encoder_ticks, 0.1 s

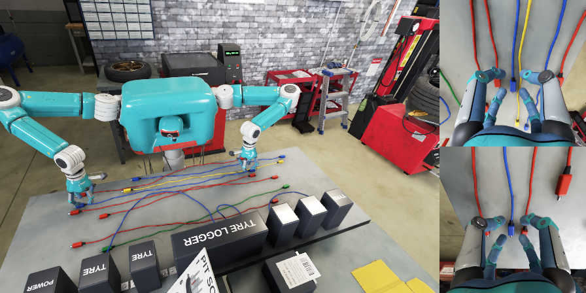R joints 95 101 -114 137 82 -65 98, 292 -405 866, 0 -7 -100, 71 -70 5, 36, tips 0 -25 123, 25 0 124, 0 25 123, -25 0 123. L joints 71 85 -80 141 81 -77 117, 300 319 866, 0 6 -100, -71 -70 -5, 36, tips 0 25 123, 25 0 123, 0 -25 123, -25 0 123. Torso joints 400. Base. Camera 1008 -126 1591, -74 30 -60, 34 94 6
3132,3194,746,3609,2985,1312,3167,36,0,-25,123,25,0,124,0,25,123,-25,0,123,2855,3017,1135,3649,2971,1174,3381,36,0,25,123,25,0,123,0,-25,123,-25,0,123,400,0,0,2048

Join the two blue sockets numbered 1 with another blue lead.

3121,3190,742,3605,2974,1322,3173,36,0,-25,123,25,0,124,0,25,123,-25,0,124,2841,3036,1135,3643,2973,1200,3356,36,0,25,124,25,0,123,0,-25,123,-25,0,124,400,0,0,2048
